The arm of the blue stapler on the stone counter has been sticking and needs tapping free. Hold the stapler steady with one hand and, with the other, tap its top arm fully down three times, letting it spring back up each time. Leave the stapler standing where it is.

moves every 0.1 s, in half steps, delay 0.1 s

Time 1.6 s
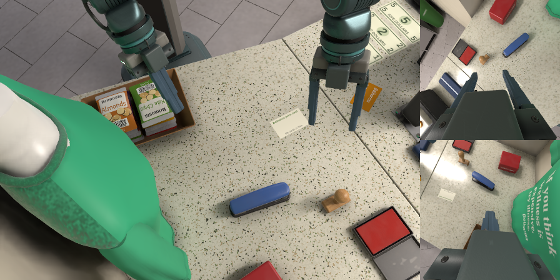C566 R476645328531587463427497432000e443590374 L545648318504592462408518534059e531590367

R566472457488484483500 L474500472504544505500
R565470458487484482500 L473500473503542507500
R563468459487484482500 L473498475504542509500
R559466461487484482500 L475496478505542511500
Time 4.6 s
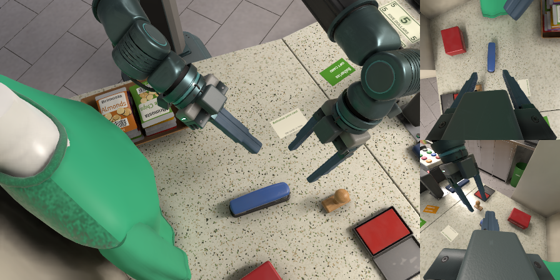C566 R510640305568561461450500413000e455601352 L532660305464592484460500591059e543601338

R499546503e503544497 L501550502e500544496
R499546503e501544497 L501550502e501544497
R498546501e503544497 L499550503e498544496
R498548501e503544497 L499552503e498544496
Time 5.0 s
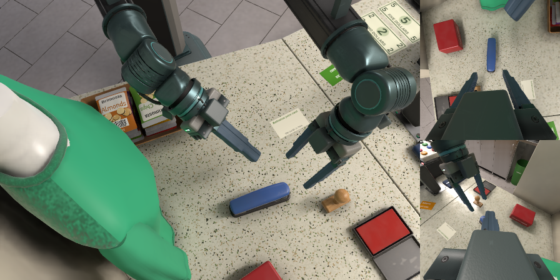C566 R510651305568562461450500413000e455611352 L532670305465592485460500591059e543611338

R499548503e503544497 L499552503e498544496
R501548502e504544498 L498550501e498544496
R501546502e503544497 L501550502e501544497
R499544503e501544497 L501548502e501544497
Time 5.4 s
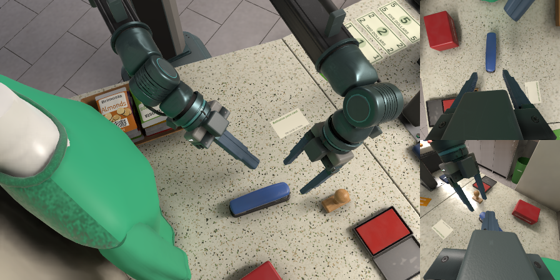C566 R510661305568562461450500413000e455621352 L532680305465592485460500591059e543621338

R499546503e501544497 L499550503e499544498
R498548501e503544497 L499550503e498544496
R498548501e503544497 L498550501e498544496
R499548503e501544497 L500552500e498544496
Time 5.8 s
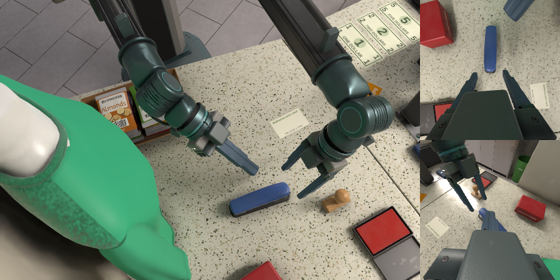C566 R510671305568562461450500413000e455631352 L532690305465592485460500591059e543631338

R499546503e502544499 L499550503e499544498
R499546503e502544499 L499550503e499544498
R499542503e500544500 L501546502e502544499
R498534501e498544501 L501538502e506544499
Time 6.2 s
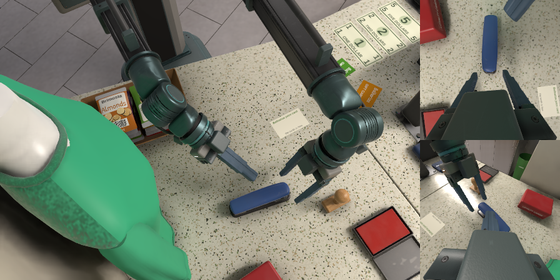C566 R510681305568562461450500413000e455641352 L532700305465592485460500591059e543641338

R498524501e497534499 L499528503e506534499
R499512503e500518500 L498512501e502518499
L498500501
hold
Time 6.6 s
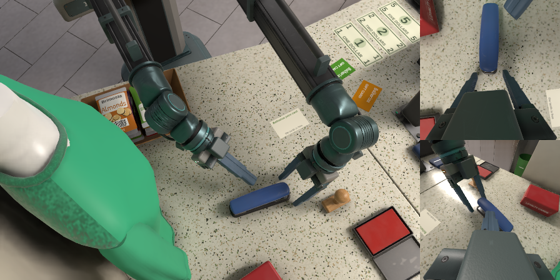C566 R510687305569560460450500413000e454649352 L532707305463592484460500591059e544649338

hold
R500496500
hold
R502496499 L496496502
R507496497 L488498497501500497500
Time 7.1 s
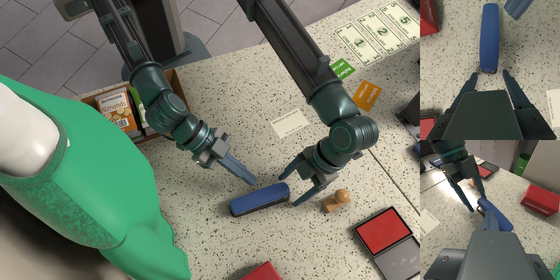C566 R510687305569561460450500413000e454649352 L532706304463592484460500591059e544649338

R513496494 L480498494
R517496490 L474500492502502495500
R521498488 L473502494501500493500
R521498488501500502500 L478502494502500495500
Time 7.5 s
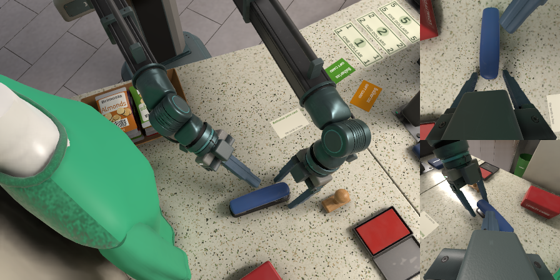C566 R513687303569561460450500413000e457649350 L528707303465592485460500592059e539649336

R518498492 L486500498502500495476
R516498493501500502500
R516500493
R515500494501500502500
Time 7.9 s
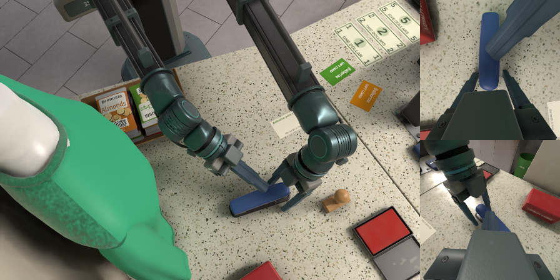C566 R517688301568561461450500413000e461649347 L525708302469594486460500592059e535649335

R509500496501500502500
R505498498501500502500
R504504498502500504500 L498494501
R502520499507500512500 L498494501500500500495
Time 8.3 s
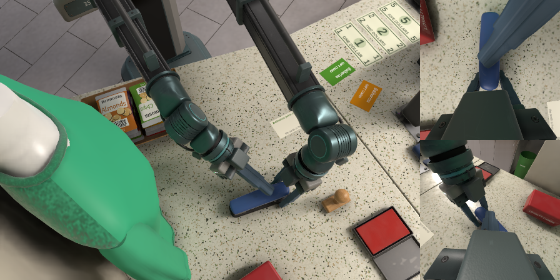C566 R520688300568563461450500413000e464649346 L525708302469594486460500592039e535649335

R502532499512500521500
R504534500512500521500 L498498501501500497500
R505528502511500519500 L499500503502500495500
R503524501509500516500 L498500501502498495500
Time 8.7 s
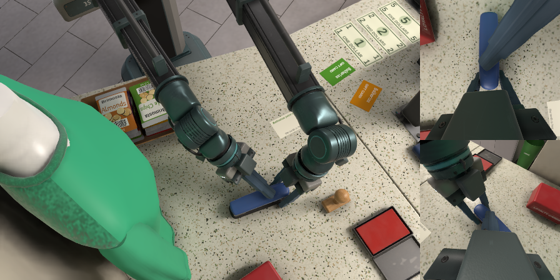C566 R521694299560572465450500413000e469649342 L525708302469594487461500592039e534649334

R501520502508500514500 L500502500502498495500
hold
R496514502
R501500497500500500510 L499500498500500500500
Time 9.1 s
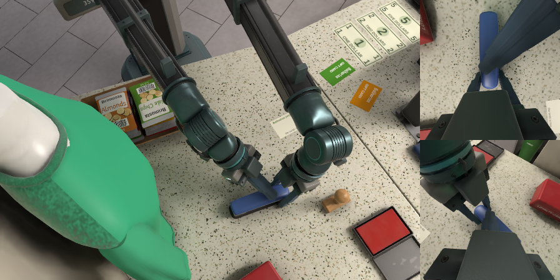C566 R522696299556576467449500414000e473648340 L525708302472595488461500592038e533648333

R501500497500500500505
hold
hold
hold
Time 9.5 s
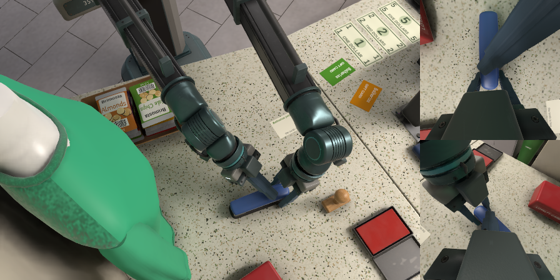C566 R522695299557575466449500414000e472648341 L525708302472595488461500592038e533648333

R492500501500498500500 L499496498498498505500
R486490502497496493500 L499494498498498510500
R488476503492496486500
R493466505490498483500 L499494498
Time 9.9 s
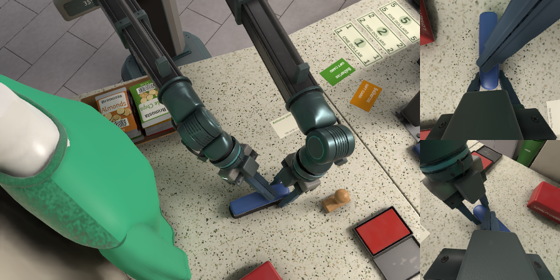C566 R520694299560572466450500413000e469649341 L525708302470594487461500592038e534649334

R497474503493500488500
R498486501
L501494502
R499494503
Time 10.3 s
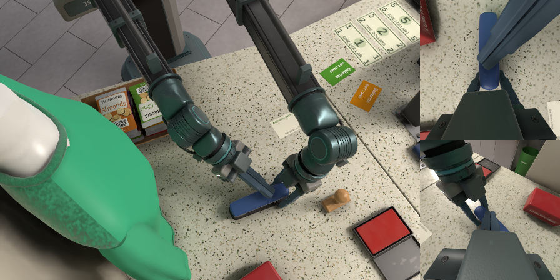C566 R520690299566565463451500413000e465648344 L525708302468594487460499592038e535648334

hold
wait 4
R501508502505500507500
R503522503508500514500
R505528502510500517500 L499496503499500498500
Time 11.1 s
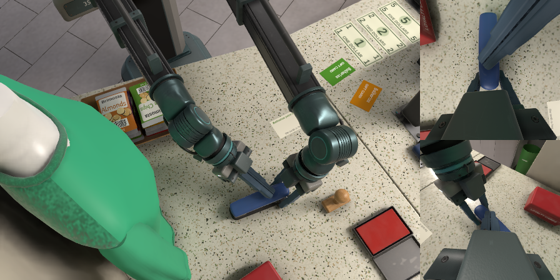C566 R520691299564568464451500413000e466648344 L525708302468594487460499592038e535648334

R505524502510500517500 L499498503500500496500
R503522501509500516500 L498500501502500495500
R502520499507500512500 L500502500
R500516500504500509500
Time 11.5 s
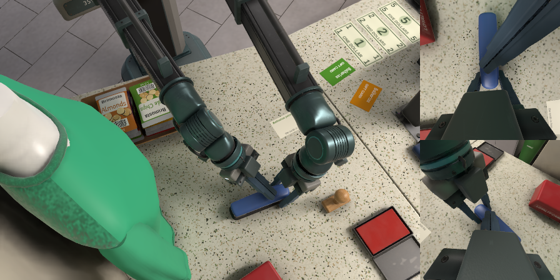C566 R521695299557576468450501413000e471648341 L525708302471595488460500592038e533648333

R500512500503498507500
hold
hold
R496492500498500495500 L500500500500498504500
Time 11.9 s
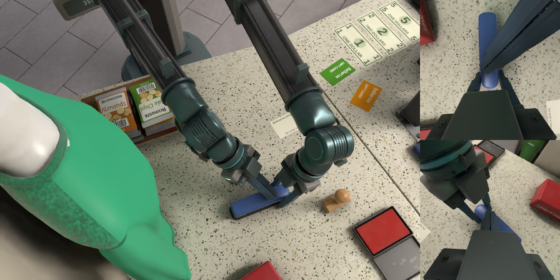C566 R521696299556576468450500413000e472648340 L525708302471595488460500592038e533648333

R491474500491500484500 L500496500499498507500
R492464501488500479500 L500496500498500505500
R496466502490500483500
R498492501499500498500
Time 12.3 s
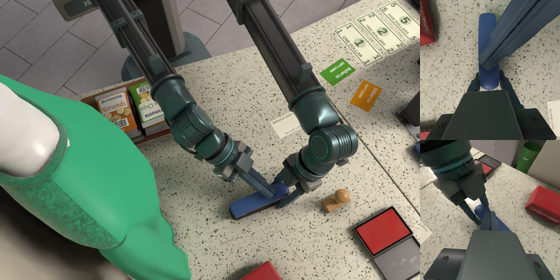C566 R520690299565566463450501413000e466649343 L525708302468594486461500592038e535649334

R500522500508500514500
R504532500511500519500 L500498500501498497500
R505528502510500517500 L500500500502498495500
R503524503507500516500 L500500500502498495500
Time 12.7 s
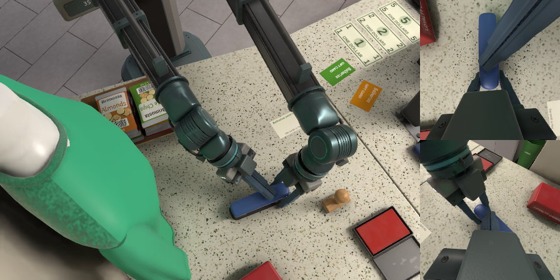C566 R521694299560572466450501413000e469649342 L525708302469594487460500592038e535649334

R503520501506500515500 L500502500
R501516502 L500502500501500497500
R496508502504498505500
R492494501498498495500 L500498500499500503500
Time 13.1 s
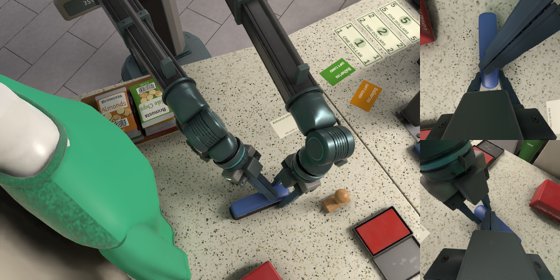C566 R522696299556576468450500413000e473648340 L525708302471595488460500592038e534648333

R490476502492498486500 L500496500496498506500
R491464504489500481500 L500496500498498505500
R492460506489500481500
R484468509492500486500
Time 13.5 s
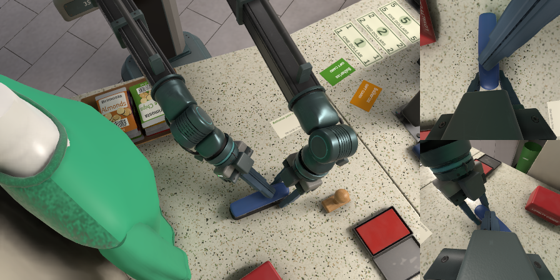C566 R520690299565566463450500413000e467649343 L525708302468594487460500592038e535649334

R472482515497500493540 L500496500500500500521
R465488520498500496540
R466490522498500496540
R473490518499500498540
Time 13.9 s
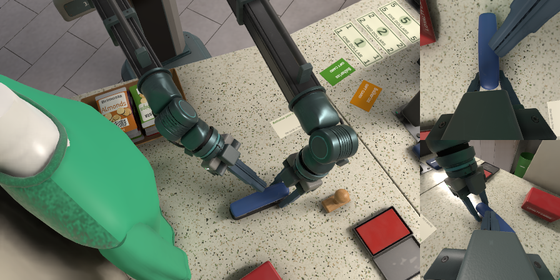C566 R514687302569561461451501413000e459649348 L525708302468594487460500592038e535649334

R480492513499500498540
R490494507498500501540
hold
R501496502500500500500
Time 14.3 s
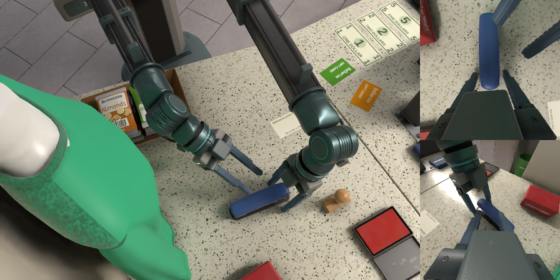C566 R511687304569560461451500413044e455649351 L525708302468594487460500592059e535649334

hold
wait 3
R498494501 L499494503
R498488501e499492498 L499488503e500492500
R499474503e501478497 L501474502e500478500
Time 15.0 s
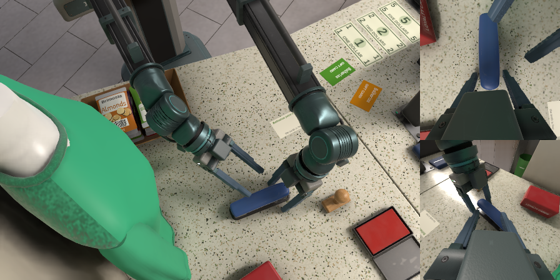C566 R511687304569560461451500413050e455648351 L525708302468594487460500592059e535648334

R499458503e502464499 L501458502e501464497
R499446503e500456500 L499446503e504456500
R499438503e496454502 L499436503e507454501
R499440503e498456501 L499438503e507456501
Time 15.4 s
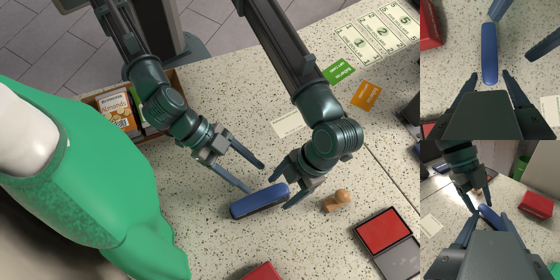C566 R511678304570560461451500413050e455642351 L525700302467594486460500592059e535642334

R501442502e499456498 L501440502e504456498
R500444500e501456497 L498440501e501456497
R498446501e501456497 L498442501e501456497
R499446503e499456498 L498442501e499456498
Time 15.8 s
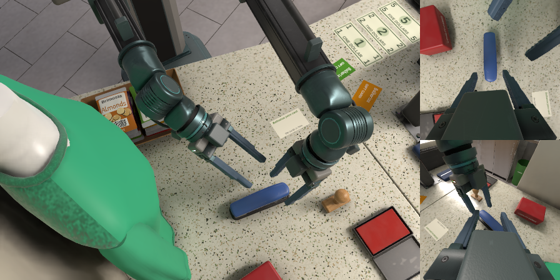C566 R511668304570559460451500413050e455632351 L525689302467593486460500592059e536632334

R499444503e500456500 L501440502e502456499
R501448502e501456497 L501444502e499456498
R501458502e505456496 L499454503e494456496
R499476503e505474496 L498472501e494474496
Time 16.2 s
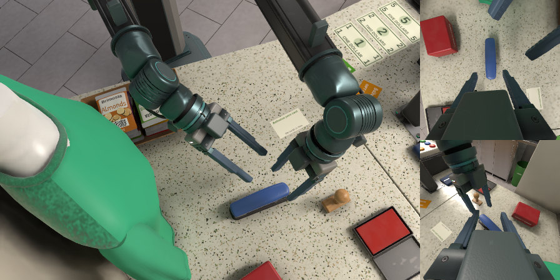C566 R511658304570560460451500413050e455622351 L525680302467593486460500592059e536622334

R499490503
hold
hold
hold
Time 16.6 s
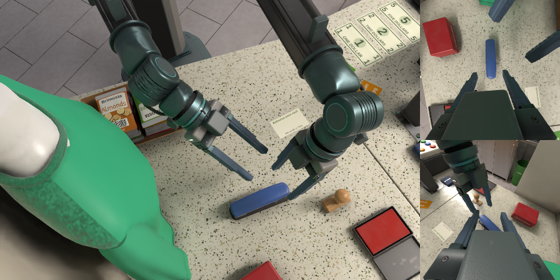C566 R511657304569560461451500413050e455618351 L525678301468594487460500592059e535618334

hold
hold
hold
hold
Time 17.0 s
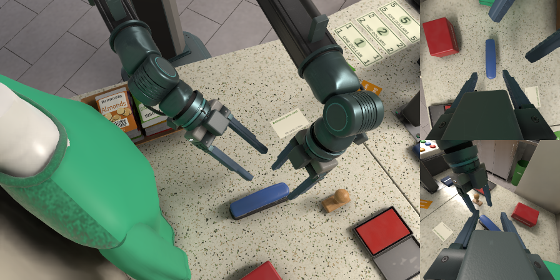C566 R511657304569560461451500413050e455619351 L525678301468594487460500592059e535619334

hold
hold
hold
hold
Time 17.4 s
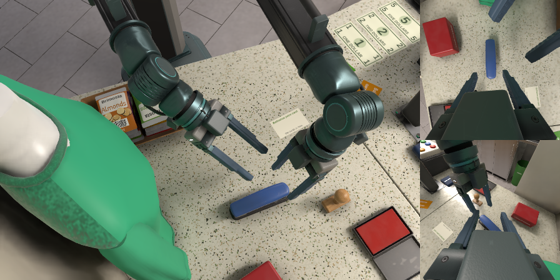C566 R511657304569560461451500413050e455619351 L525678301468594487460500592059e535619334

done
